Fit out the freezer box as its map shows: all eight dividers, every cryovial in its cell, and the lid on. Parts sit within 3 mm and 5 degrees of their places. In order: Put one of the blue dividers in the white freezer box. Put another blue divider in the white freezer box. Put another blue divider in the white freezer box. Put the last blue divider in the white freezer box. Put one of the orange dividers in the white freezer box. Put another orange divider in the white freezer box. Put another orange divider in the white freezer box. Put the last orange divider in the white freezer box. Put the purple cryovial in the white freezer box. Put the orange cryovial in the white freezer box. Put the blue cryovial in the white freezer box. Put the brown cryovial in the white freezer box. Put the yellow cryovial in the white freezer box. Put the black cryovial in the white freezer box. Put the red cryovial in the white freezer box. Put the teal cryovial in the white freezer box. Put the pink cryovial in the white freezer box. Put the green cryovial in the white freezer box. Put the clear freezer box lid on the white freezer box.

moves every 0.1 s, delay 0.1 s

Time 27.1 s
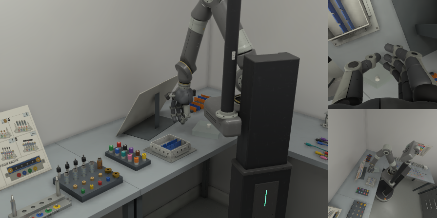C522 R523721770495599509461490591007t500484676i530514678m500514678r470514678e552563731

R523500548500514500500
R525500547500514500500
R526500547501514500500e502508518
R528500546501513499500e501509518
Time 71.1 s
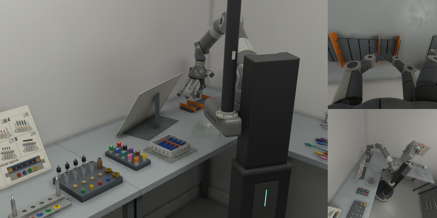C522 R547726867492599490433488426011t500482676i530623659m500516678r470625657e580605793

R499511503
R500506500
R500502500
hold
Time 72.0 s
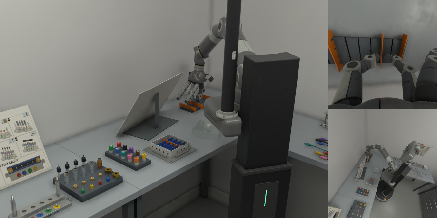C522 R546733869492599491433488426011t500482676i530623659m500516678r470625657e579612796

R500506499
hold
R500500500
Rt500503500i500502498m500496500
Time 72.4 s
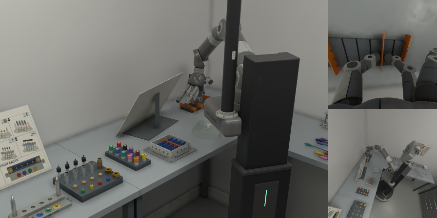C522 R546736869492599491433488426011t500482676i530623659m500516678r470625657e579614796

Rt500504500m500495500
Rt500504500m500495500
Rt500504500m500495500
Rt500504500m500495500
Rt500504500m500495500
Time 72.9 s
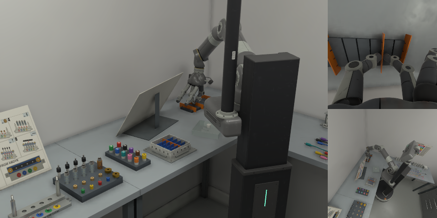C522 R546736869492599491433488426002t500486676i530622659m500511678r470625657e579614796

Rt500502499m500496498
Rt500508496i500499500m500486493r500495505
Rt500513493i500496503m500477487r500493506
Rt500516492i500493506m500475486r500493506
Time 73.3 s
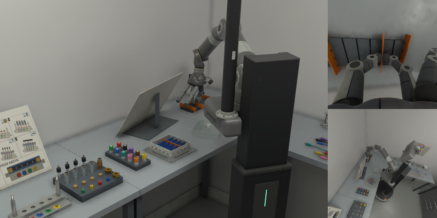C522 R546736869492599491433488426000t500487676i530621660m500509678r470624657e579614796

Ri500494505r500492506
Rt500515493i500495503m500476487r500492506
Ri500496503r500492506
Ri500498501r500492505
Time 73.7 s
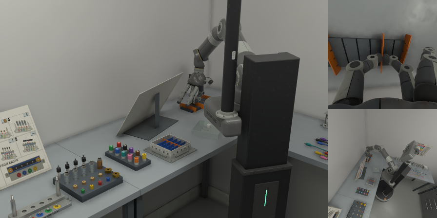C522 R546736869492599491433488426000t500489675i530611668m500508677r470615665e579614796

Ri500501499r500492505
R500498500r500492505
R500491500i500497502r500492504
R500482499i500495503r500494503
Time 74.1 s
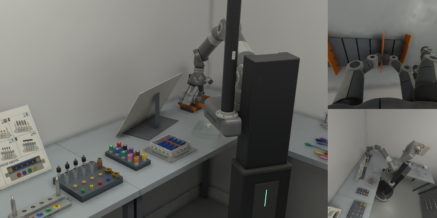C522 R546736869492599491433488426000t500489675i530608670m500508677r470605671e579614796

R501471496
R501465491r500496502
R502474474i500498501r500496502e501464482
R504486458
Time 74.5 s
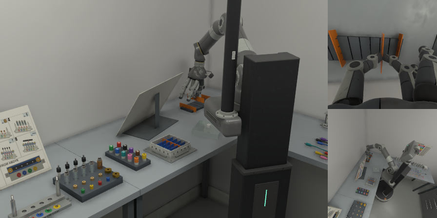C522 R546724867492599492434488426000t500489675i530603673m500508677r470599675e580605793

R505494450500500499500i500498501r500497501
R505498447
R503500447i500498501
R502500447
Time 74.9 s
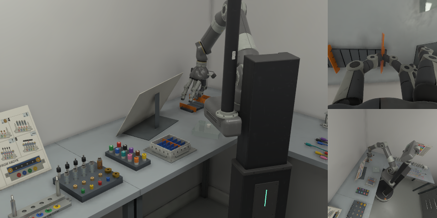C522 R548721846492599493433489426000t500489675i530602674m500508677r470594676e582587782

R500500447
R498500447i500498501
R494500448
R491500448
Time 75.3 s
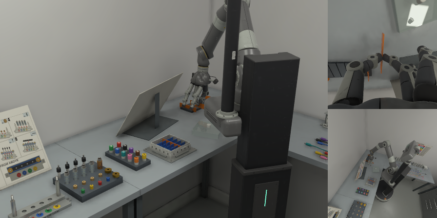C522 R548721822492599493433489426000t500489675i530600674m500508677r470594677e582576771

R488500449
R485500449
R482500450
R481500452500501500500e485489478
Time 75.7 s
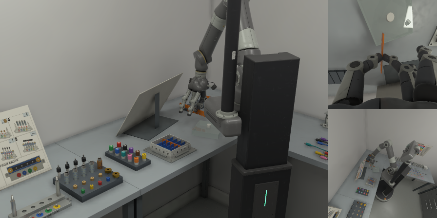C522 R542721799492599492433489426000t500489675i530599675m500508677r470594677e579569762

R480500452e483491478
R479499452e485492479
R478499452
R477500452
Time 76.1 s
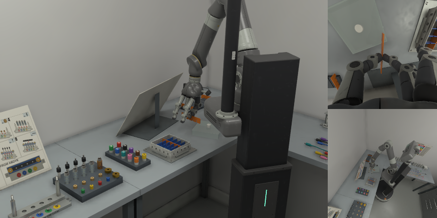C522 R533721777493599493432490427000t500489675i530599675m500508677r470594677e572564752

R477500453
R477500453
R476500453
R475500454
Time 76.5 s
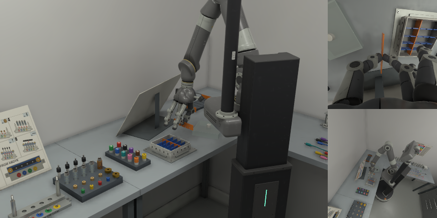C522 R523721756493599493432490427000t500489675i530599675m500508677r470594677e564562742

R475500454
R476500454
R478503458
R482507466
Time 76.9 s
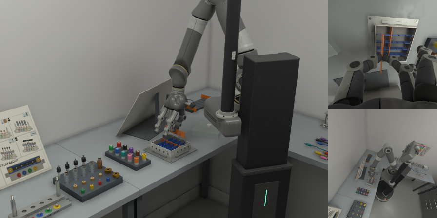C522 R512721735493599493432490427000t500489675i530599675m500508677r470594677e556561732

R489510479
R495510490
R498506497
R500503500
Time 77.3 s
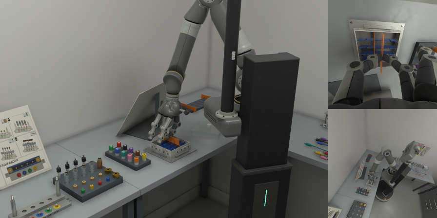C522 R506725725493599493433490427000t500489675i530599675m500508677r470594677e548564727

hold
hold
R500500500
hold
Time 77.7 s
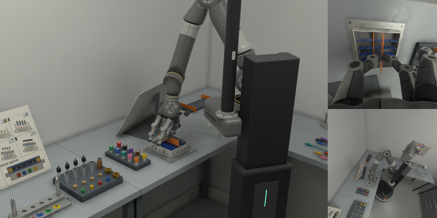C522 R506725725492599493433489427000t500489675i530599675m500508677r470594677e547565728

hold
R500502500
R499505500
R499506500
R499505500
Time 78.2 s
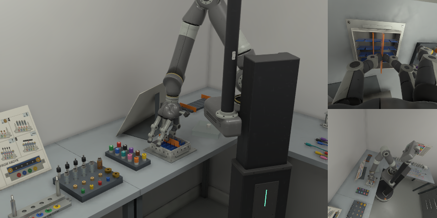C522 R506727724492599492433489427000t500489675i530599675m500508677r470594677e546565729

R500505500
R500505500
R500505500
R500505500
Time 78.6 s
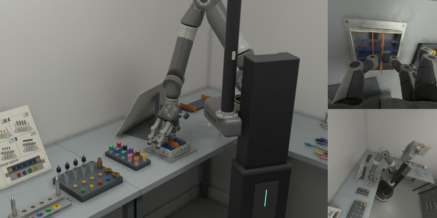C522 R505729725492599493433489427000t500489675i530599675m500508677r470594677e543567729

R500505500
R500506500
R501505500
hold
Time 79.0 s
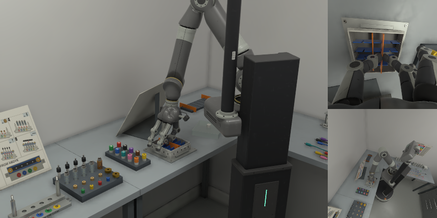C522 R505732725493599492433489427000t500489675i530599675m500508677r470594677e541569730

R500500500
R500500500
hold
Rt500510496i500499500m500484493
R500499500t500502499i500499500m500496498
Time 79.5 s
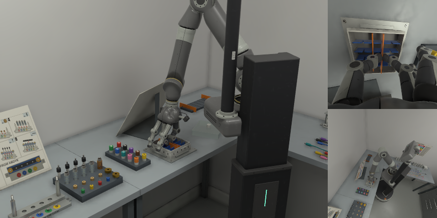C522 R505732725492599493433489427000t500489675i530599675m500508677r470594677e540569730

R500498500t500499500i500501500m500501500
R500498500t500498500i500501500m500502500
Rt500497500m500502500
R500499500
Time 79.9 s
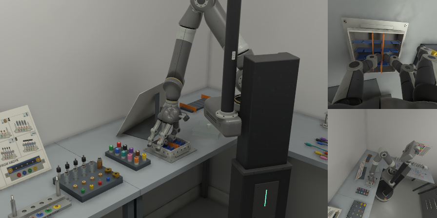C522 R505732725492599493433489427001t500486675i530600675m500511678r470594677e541569730

R500499500
Ri500509494m500502500r500511494
R500497500i500517489m500503500r500519489
R501489500t500499500i500519487r500520488
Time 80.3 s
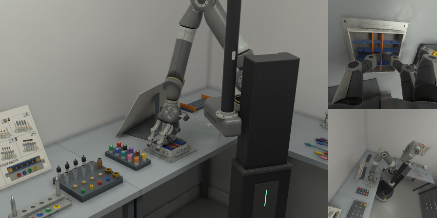C522 R505731725492599493433489427004t500485675i530603672m500512678r470599674e541569730

R503481505t500497501i500515489m500504500r500518488
R508477518i500510492r500513491
R515480532i500506495r500508494
R520489542r500504496e525493517
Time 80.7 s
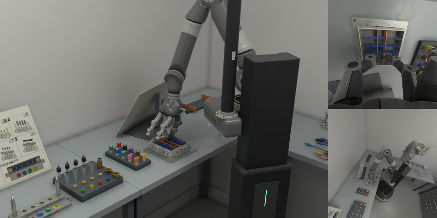C522 R508723730492599493433489427010t500483676i530622659m500516678r470622659e550564730

R522497547t500499500i500502498
R522501549r500504496
R522501549r500505496
R522500549500500500500
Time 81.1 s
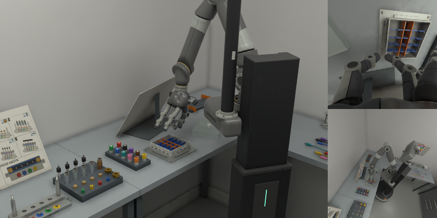C522 R518721751492599492433489427012t500482676i530624657m500516678r470620661e560562740

R522500549r500505496
R522500550r500502498
R521500550
R520500549
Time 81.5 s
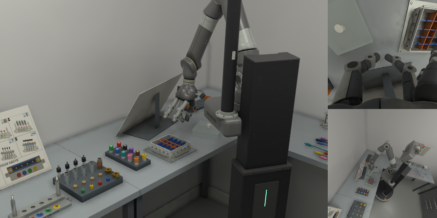C522 R528721773492599492433488427012t500482676i530625657m500516678r470624658e569564751

R520500549r500502498
R519500550e510509518
R517500551e508511519
R513500552e508514521
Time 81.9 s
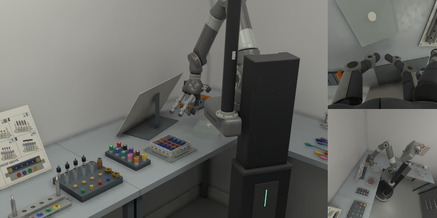C522 R536721795492599492433488427012t500482676i530625657m500516678r470623659e575568760

R509500553e507516522
R505500553500500500500e504518522
R501500553
R497500553
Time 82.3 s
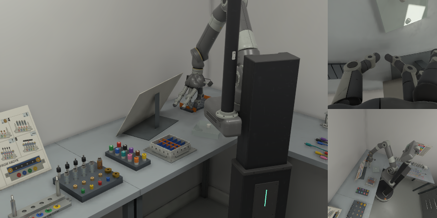C522 R540721819492599491433488427012t500482676i530625657m500516678r470623659e579576770

R494500553
R492500553
R490502551
R491509546
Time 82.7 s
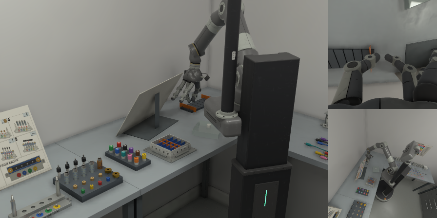C522 R537721843492599491433488427012t500482676i530625657m500516678r470623659e578587781

R493516536
R496519521
R498517508
R499511501
